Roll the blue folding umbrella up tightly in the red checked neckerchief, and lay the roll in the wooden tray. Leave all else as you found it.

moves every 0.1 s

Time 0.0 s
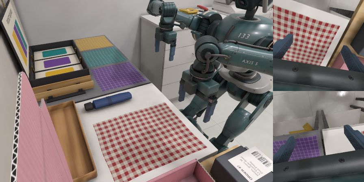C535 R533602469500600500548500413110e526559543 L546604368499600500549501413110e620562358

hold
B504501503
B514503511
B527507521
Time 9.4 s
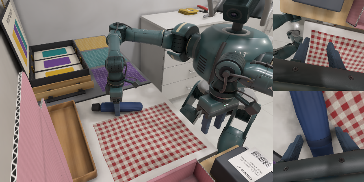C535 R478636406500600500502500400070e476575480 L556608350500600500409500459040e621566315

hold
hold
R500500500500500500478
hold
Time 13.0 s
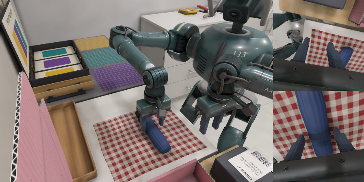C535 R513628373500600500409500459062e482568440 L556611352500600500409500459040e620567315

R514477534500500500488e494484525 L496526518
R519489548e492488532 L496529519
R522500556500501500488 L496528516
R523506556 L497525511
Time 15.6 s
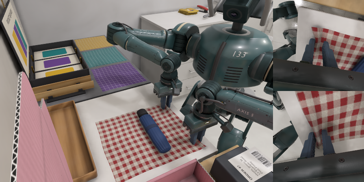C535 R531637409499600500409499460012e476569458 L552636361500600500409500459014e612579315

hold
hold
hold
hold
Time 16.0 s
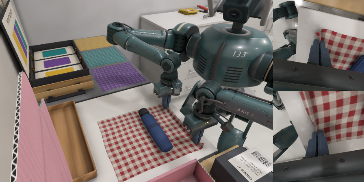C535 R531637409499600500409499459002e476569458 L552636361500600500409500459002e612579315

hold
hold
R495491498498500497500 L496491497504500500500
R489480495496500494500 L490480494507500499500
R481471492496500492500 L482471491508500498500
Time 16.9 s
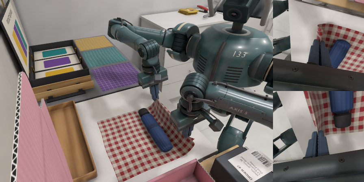C535 R516620403518598496410515460002e476569473 L538619354510598517410516460002e603575319

R463498482505500489500e499505493 L462499482504500489500
R465509484505500490500e499506488 L465509483504500489500
R469516486505500491500 L469517485504500491500
R476520488503500493500 L476522489503500493500
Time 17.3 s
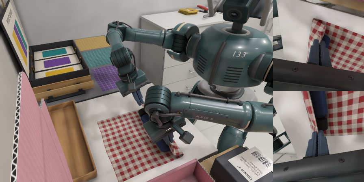C535 R501622397534594504414533462002e475572469 L523621347525594523413533462002e584576330

R482522491502500495500 L482523491502500494500
R488521494501500497500 L488522494
R493518496 L493519496
R497510498 L497512498
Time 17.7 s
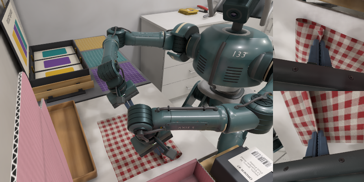C535 R495631394539592505416538462002e475577465 L518630345530592525415538463002e576581338

R499504500500500501520 L499504499500499500520
hold
R500500500 L500500500500500500500
hold
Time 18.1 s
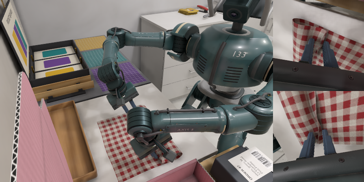C535 R495632394538592506415537462022e475577465 L517631345530592525415538463022e576582339

R500497499500500500513 L500498500499500501512
R499484498497501503500 L498485499499500504500
R498473498494501507522 L496474499499499508532e512482489
R505477499491500511500 L500478506497499513500
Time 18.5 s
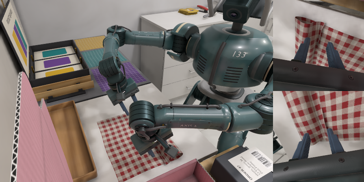C535 R495626393534594501413532461044e475574467 L516626344524594524413532462042e578578336

R513489500490500515500 L506490513496499516500
R517495500489500516500 L509496516496500518500
R517495500489501517500 L509495517495500519500
R518496500489501517507 L509495518495500519513
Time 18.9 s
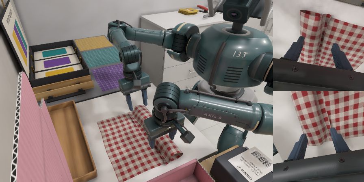C535 R501622393511598486409504459053e476571472 L520622351499598518409506460062e593576324

R522498500488500520500 L511498521495500520500
R523500501488500520500e502487494 L513501522495500520500
R515500500492500512500 L509501515497500513500
R505500500
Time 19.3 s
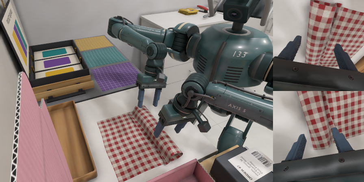C535 R510621393485595471412474461060e476566471 L524622358473596511411479460075e605576318

R499501500500500500500
hold
hold
R501499500 L498511504498500502497
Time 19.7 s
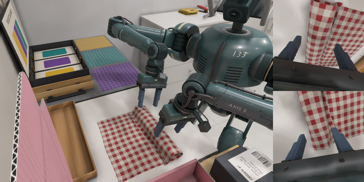C535 R509621393485594471412474461060e476566471 L524622358473596511411480460075e605577318

R501498501 L495522508497500505500e499505500
R501498501 L494527507e498509500
L493523503499500502474
L495515501
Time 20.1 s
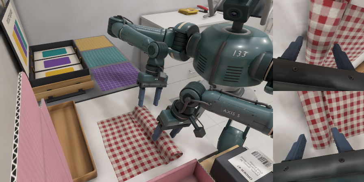C535 R510621393485594471412474461060e476565471 L521632361468595508412474461064e604580318

L499506500500500500500
hold
L501501500501500498500
L501500500505500488500
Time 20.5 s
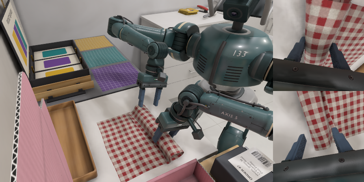C535 R510621393485595471412474461060e476566471 L521633361469595509412475461054e603581318

R501500499500500501500 L502498500510500477500
R505501495498500506500 L503497501514500469490
R509503490495500512500 L504494502516500466500
R507511488493500515500 L504494502515500468500
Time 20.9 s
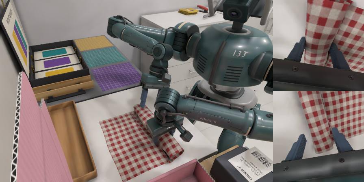C535 R512621391477592468414465462060e477564465 L522632361510596527411520460054e589582326

R501518488493500514497 L503494502512500474500
R495522489494499511500 L502496501506500486500
R492521491496499507473 L501498500502500496500
R494513495498500504500 L500500499
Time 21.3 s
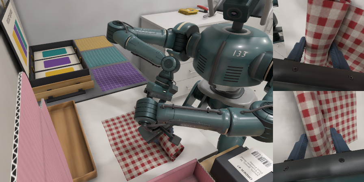C535 R510630386463584461422448465048e477568457 L523630362532587537419545464054e580583334

R498504499 L499500499500500500500
hold
L501500500500500500510
R499500500500500500493 L501500500500500500507
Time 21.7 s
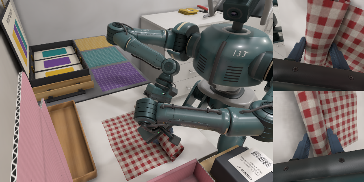C535 R510631386461583460423447465038e477569456 L523630362532587537419545463056e580583334

R499500500500500500504
hold
R500499500500501498500 L500498500500500500505
R501500500505501489500 L498491495500500502500
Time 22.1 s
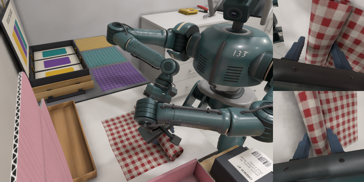C535 R510631386462584460422448465038e477569457 L523630362532587537419545463062e580583334

R502501501511501477500 L496483490498500504512
R504501502516500466500 L497478485496500509500
R505500502519500458500 L500476484494500514500e524480482
R507499502522500453500 L505480487490500521500
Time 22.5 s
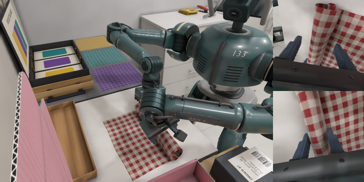C535 R511631387505598480408497460038e475572464 L522621356520593532414532461074e585577329

R508498502523499451500 L509487494488500526500
R507498502521499454500e500527482 L509494499488500527500
R505498501517500461500e502524480 L506500502489500524503
R500498499510500476500 L500504502492501517500
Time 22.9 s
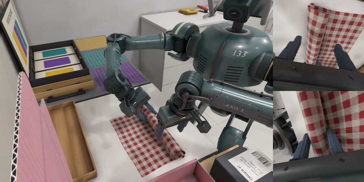C535 R513631387566575507430565469038e475583458 L525618355483598515409491459077e604574319

R495498497504500491517 L496506499496501511500
R488494494 L496504498498500506500
R481490492499500501520 L499502500
R477485494497500507500 L498502503
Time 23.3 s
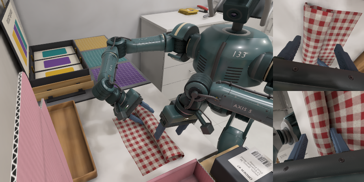C535 R508629385572569509436571471057e476584454 L524620354473596510411479460077e607575317

R476482499494500514500 L497504507
R482480508489500523500 L497505508
R491482513486500529500 L496505508
R497488511490500521500 L498503506
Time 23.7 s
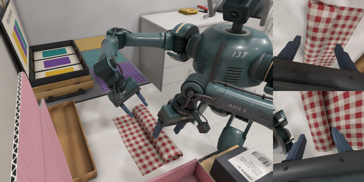C535 R501621388547588498418543463059e475575463 L523622357473596511411479460077e604576318

L499501502
hold
hold
R500500500500500500500
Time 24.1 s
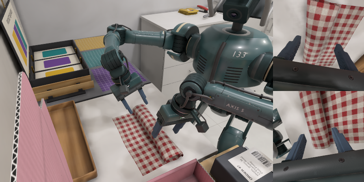C535 R500620389541591496415536462059e475573465 L522622358473596511411479460077e604576318

hold
hold
R511501505493500516500 L500509504499500502497
R521503511486500531500 L500517508498500505500
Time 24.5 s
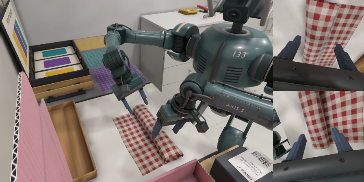C535 R502620389532594492412527461059e475572467 L522623358472596510411478460077e604577318

R521502512483500536500 L499522509e501507499
R515503508484500534500 L495524505500500502473
R509501504489500523500e503485498 L494518501
R504500501495500510500e501492498 L498508500
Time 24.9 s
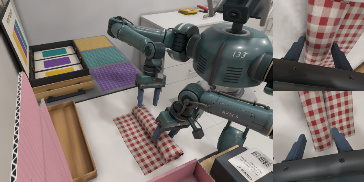C535 R509621393487595472411476460059e477565471 L521632361468594509412474461056e603580318

hold
hold
R500500500 L501501500503500491500
L502499500508500480494
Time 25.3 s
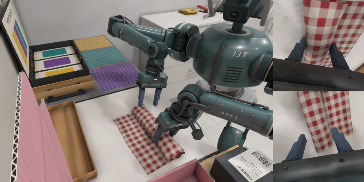C535 R509621393485594471412474461059e477565471 L521632360472596510411479460052e602580319

R504501497498500504500 L503498501513500471500
R509501492495500510500 L505496502516501465500
R508508488494500514500 L505496503515501466500
R502517487493500515500 L504495503513500471500
